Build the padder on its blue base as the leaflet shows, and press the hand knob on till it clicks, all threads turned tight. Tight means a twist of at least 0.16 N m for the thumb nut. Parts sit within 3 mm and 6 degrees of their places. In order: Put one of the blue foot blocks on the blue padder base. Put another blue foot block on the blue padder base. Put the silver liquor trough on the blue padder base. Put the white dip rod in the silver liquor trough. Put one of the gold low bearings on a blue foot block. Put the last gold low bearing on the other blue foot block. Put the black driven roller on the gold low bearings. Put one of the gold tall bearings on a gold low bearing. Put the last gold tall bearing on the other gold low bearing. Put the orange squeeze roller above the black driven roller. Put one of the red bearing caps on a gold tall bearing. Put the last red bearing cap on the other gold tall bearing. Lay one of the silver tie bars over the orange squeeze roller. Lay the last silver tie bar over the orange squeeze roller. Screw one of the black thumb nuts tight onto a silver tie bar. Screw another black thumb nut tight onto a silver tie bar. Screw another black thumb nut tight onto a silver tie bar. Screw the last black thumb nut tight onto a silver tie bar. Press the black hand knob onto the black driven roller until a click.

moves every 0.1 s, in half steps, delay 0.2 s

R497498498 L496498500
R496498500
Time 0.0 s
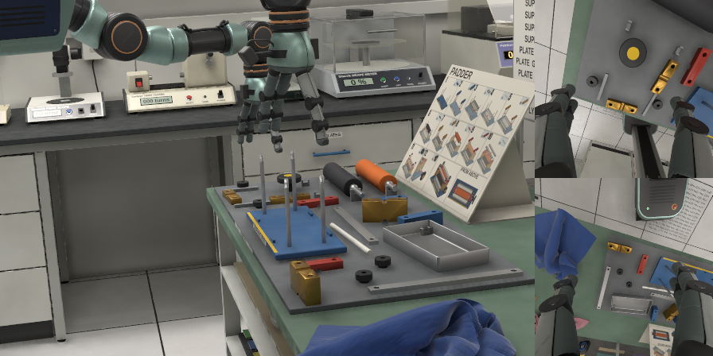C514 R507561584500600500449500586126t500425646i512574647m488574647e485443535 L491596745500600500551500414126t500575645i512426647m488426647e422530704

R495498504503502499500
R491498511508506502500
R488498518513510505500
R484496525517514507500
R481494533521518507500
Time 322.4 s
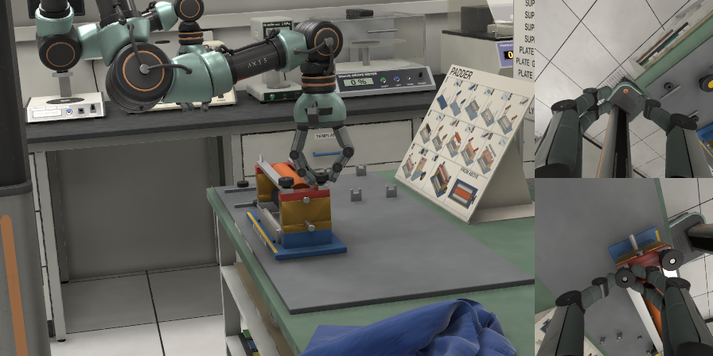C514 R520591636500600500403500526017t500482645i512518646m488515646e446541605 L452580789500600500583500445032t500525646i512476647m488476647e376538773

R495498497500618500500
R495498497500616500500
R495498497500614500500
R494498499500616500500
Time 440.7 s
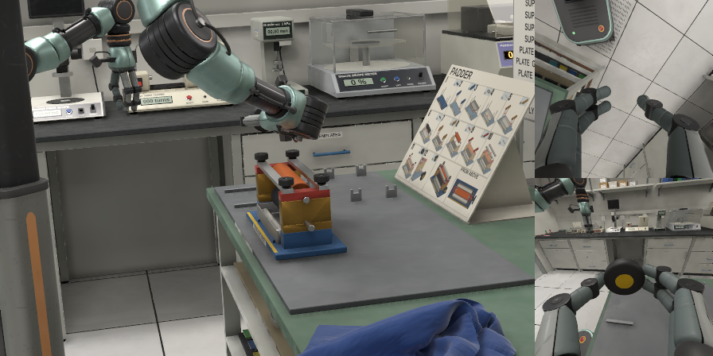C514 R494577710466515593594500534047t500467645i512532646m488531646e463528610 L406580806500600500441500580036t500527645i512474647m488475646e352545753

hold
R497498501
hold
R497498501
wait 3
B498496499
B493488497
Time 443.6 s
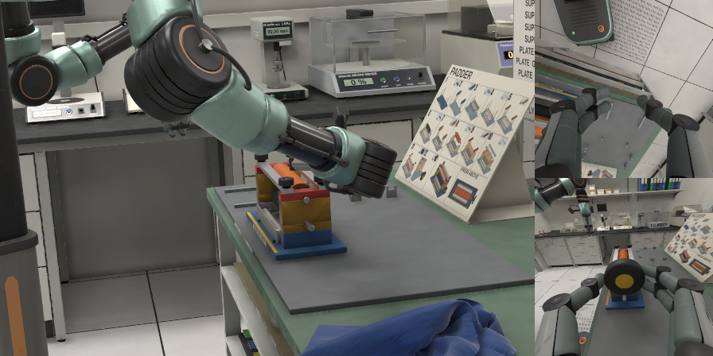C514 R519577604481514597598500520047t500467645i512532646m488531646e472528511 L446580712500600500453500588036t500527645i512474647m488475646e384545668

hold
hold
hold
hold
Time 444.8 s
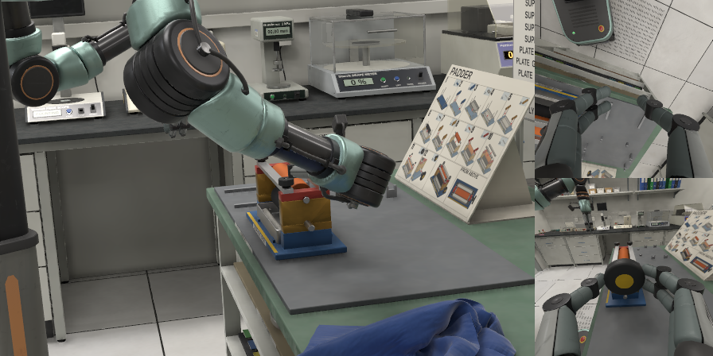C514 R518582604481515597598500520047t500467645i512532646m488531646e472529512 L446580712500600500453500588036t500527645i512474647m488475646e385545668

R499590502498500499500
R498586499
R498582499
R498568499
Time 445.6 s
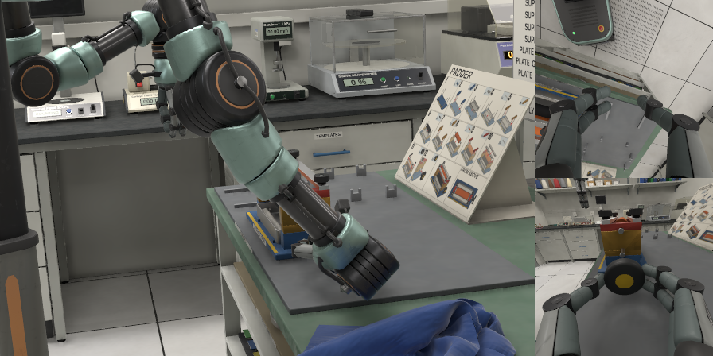C514 R518614604481514597598500519047t500467645i512532646m488531646e482540541 L446580713500600500453500588036t500527645i512474647m488475646e385545668

hold
hold
hold
hold
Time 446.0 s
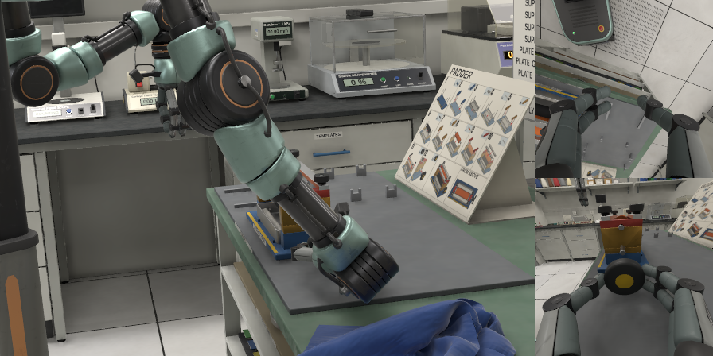C514 R518614604481515597598500520047t500467645i512532646m488531646e483540543 L446580712500600500453500588036t500527645i512474647m488475646e384545668

hold
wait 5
R492494518
R487488536
R484486541502502501500
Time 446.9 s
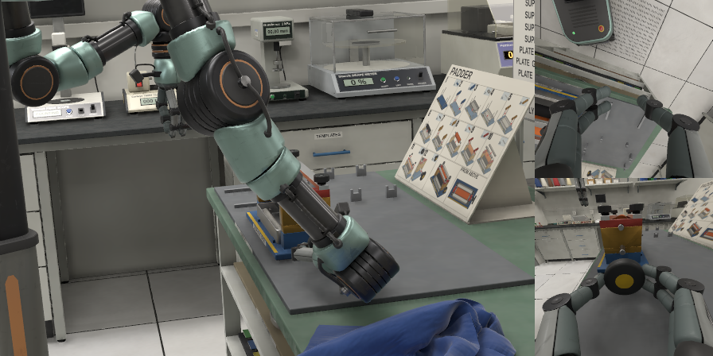C514 R518614604481515597598500520047t500467645i512532646m488531646e483540543 L446580713500600500453500588036t500527645i512474647m488475646e384545668

R487488536
R490494526
R495496513
R498498508
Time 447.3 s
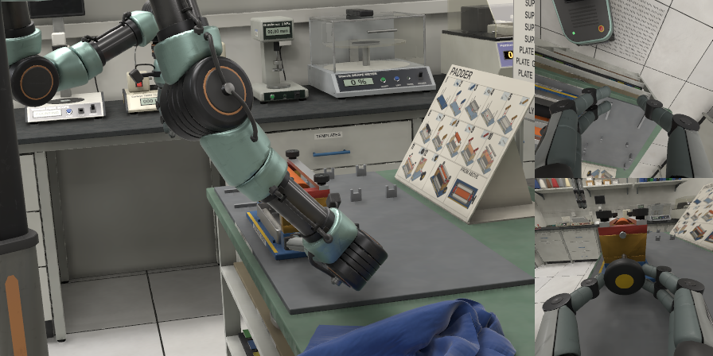C514 R515612612481514597598500519047t500467645i512532646m488531646e477542542 L446580713500600500453500588036t500527645i512474647m488475646e384545668

R497498510
R496498511
R495498513
hold
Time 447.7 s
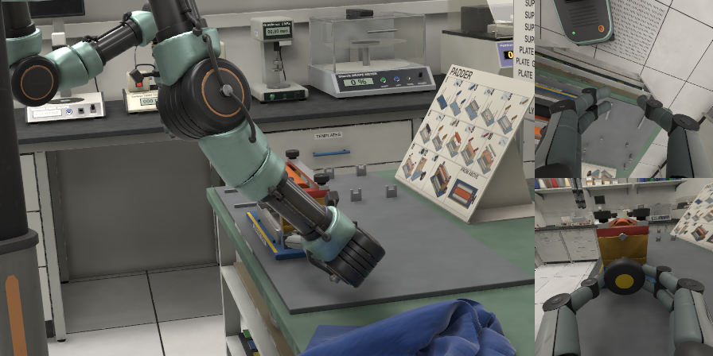C514 R515612615481514597598500519047t500467645i512532646m488531646e477542543 L446580713500600500453500588036t500527645i512474647m488475646e385545668

hold
R497498501
hold
R497496501
R496496507
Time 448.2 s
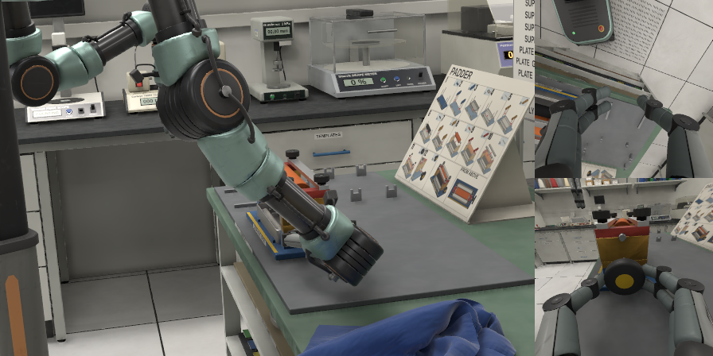C514 R514612616482514597598500519047t500468645i512532646m488531646e476543544 L446580713500600500453500588036t500527645i512474647m488475646e384545668

R495498513
R493498517
R493498517
R495496518
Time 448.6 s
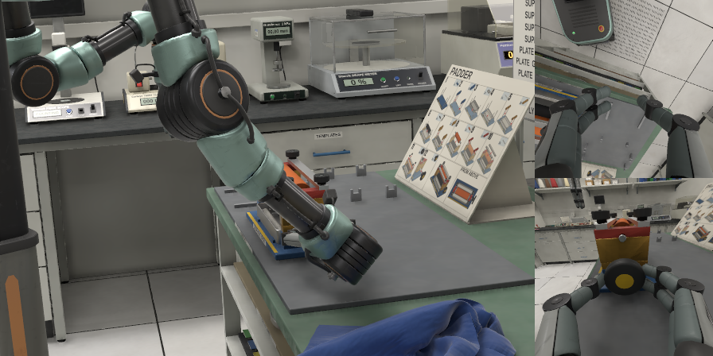C514 R514612618481514597598500519047t500468645i512532646m488531646e476543544 L446580713500600500453500588036t500527645i512474647m488475646e384545668

R494496519
R494496519
R494496524
R494496524
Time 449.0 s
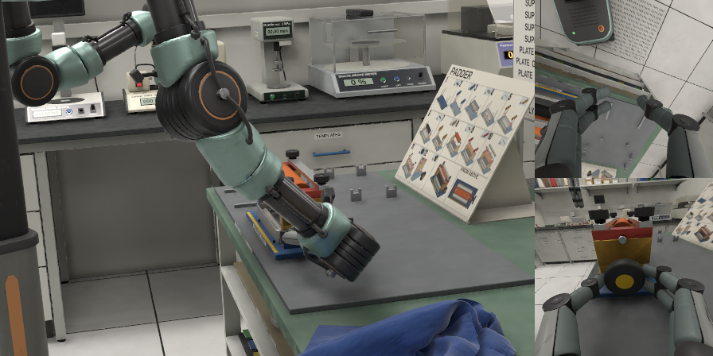C514 R513612620481515597598500519047t500468645i512532646m488531646e475543546 L446580712500600500453500588036t500527645i512474647m488475646e384545668

hold
hold
R495496513
R496496507
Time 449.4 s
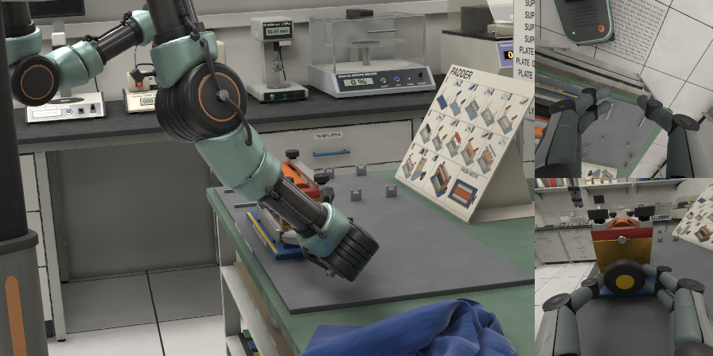C514 R513612621482515597598500519047t500468644i512532646m488532646e475543546 L446580712500600500453500588036t500527645i512474647m488475646e385545668

R497496501
R498496495
R500496488
R501496482
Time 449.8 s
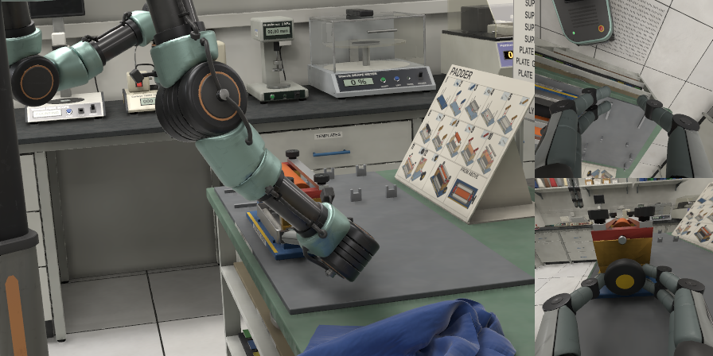C514 R513612621482515597598500519047t500468644i512532646m488532646e475543546 L446580713500600500453500588036t500527645i512474647m488475646e384545668

hold
hold
R497496498
R495496504
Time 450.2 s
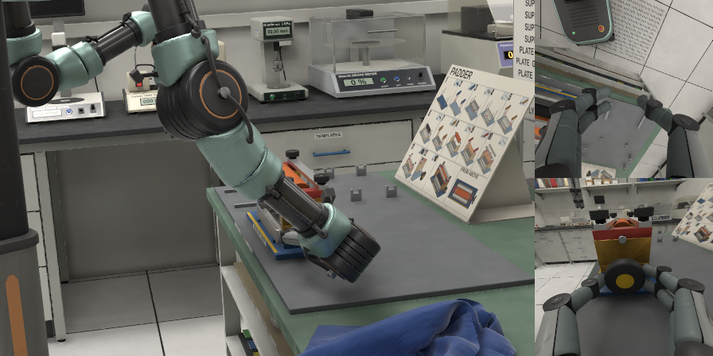C514 R514612620481514597598500519047t500468644i512532646m488532647e476543545 L446580713500600500453500588036t500527645i512474647m488475646e384545668

hold
R496496503
hold
hold
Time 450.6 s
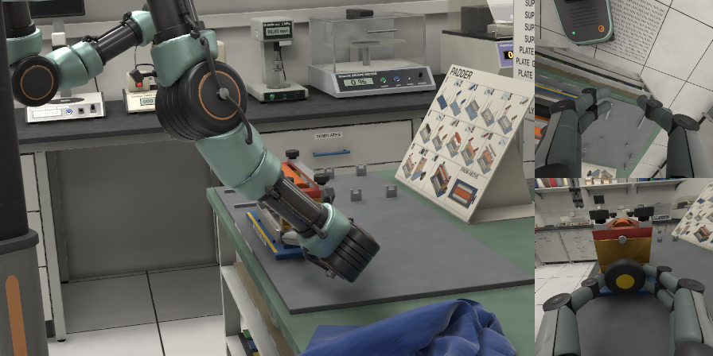C514 R514612620482514597598500519047t500468644i512533646m488532647e475543545 L446580712500600500453500588036t500527645i512474647m488475646e384545668

Rt500513497i500489498m500489498
Rt500499500i500499500m500499500
R497496501t500499500i500501500m500501500
Rt500497500i500503500m500503500
Rt500497500i500503500m500503500
Rt500493500i500507500m500507500
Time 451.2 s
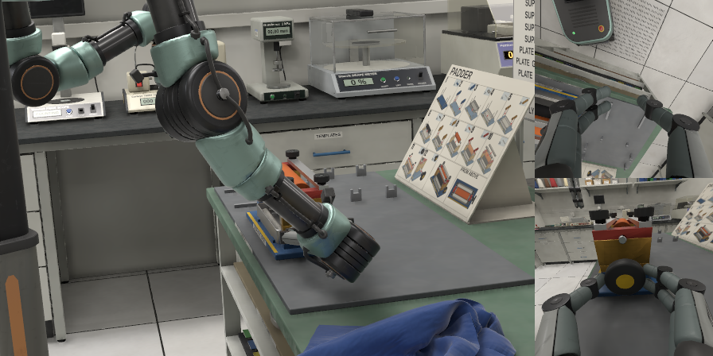C514 R514612620482514597598500519050t500466645i512534646m488534647e475543545 L446580712500600500453500588036t500527645i512474647m488475646e384545668

Rt500493501i500506500m500507500
Ri500504500m500505500
Rm500502500
hold
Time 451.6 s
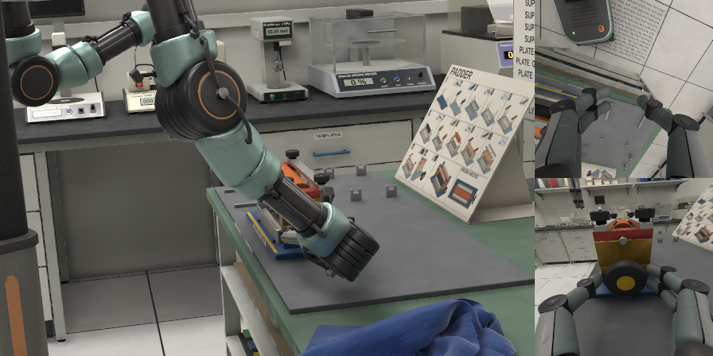C514 R513612620481514597598500519063t500460645i512540646m488540647e475543545 L446580713500600500453500588036t500527645i512474647m488475646e384545668

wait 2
R500496488
R504494468
R507484454
R508472449
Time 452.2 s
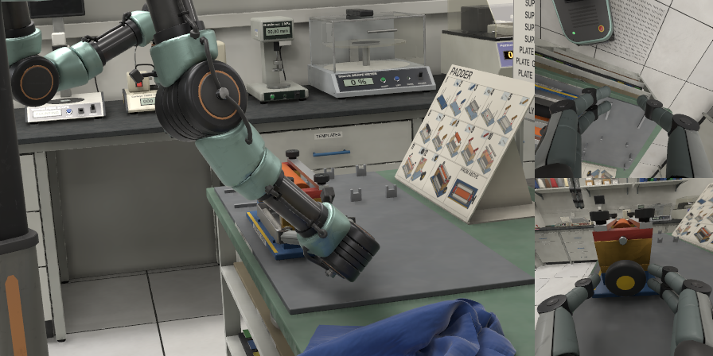C514 R513612620481514597598500519065t500458646i512541646m488541647e475543545 L446580713500600500453500588036t500527645i512474647m488475646e384545668

R506452453
R507432456
R506422460
R506418460
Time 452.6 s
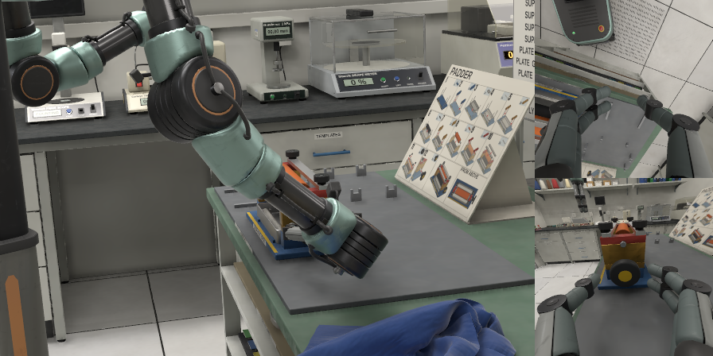C514 R516604609481515597598500519065t500458646i512541646m488541647e472539530 L446580713500600500453500588036t500527645i512474647m488475646e384545668

R503426465
R502442471
R501462482
hold
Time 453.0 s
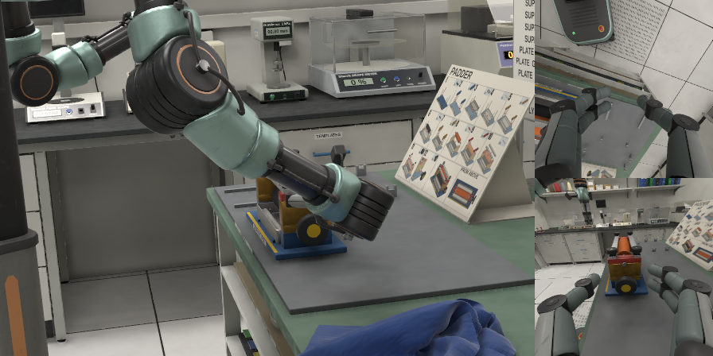C514 R517590602481515597598500519065t500458646i512541646m488541647e471533517 L446580713500600500453500588036t500527645i512474647m488475646e385545668

hold
R497498501
hold
hold
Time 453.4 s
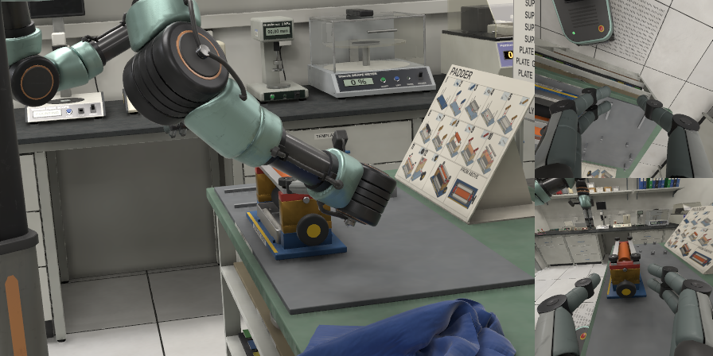C514 R518585599481515597598500519065t500458646i512541646m488541647e471530513 L446580713500600500453500588036t500527645i512474647m488475646e385545668

hold
hold
hold
hold
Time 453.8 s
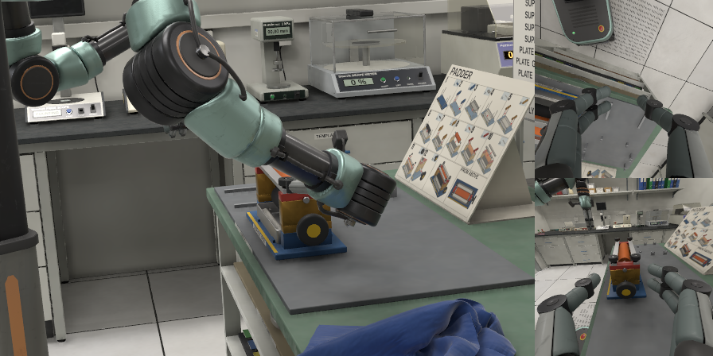C514 R518585599481514597598500519065t500458646i512541646m488541647e471530513 L446580713500600500453500588036t500527645i512474647m488475646e385545668

hold
hold
hold
hold
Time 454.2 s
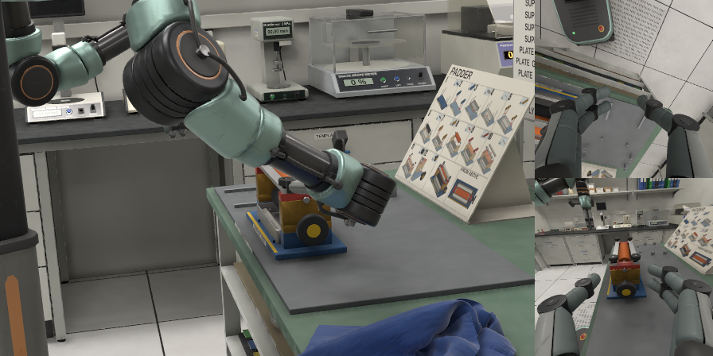C514 R518585599481514597598500519065t500458646i512541646m488541647e471530513 L446580713500600500453500588036t500527645i512474647m488475646e385545668

done
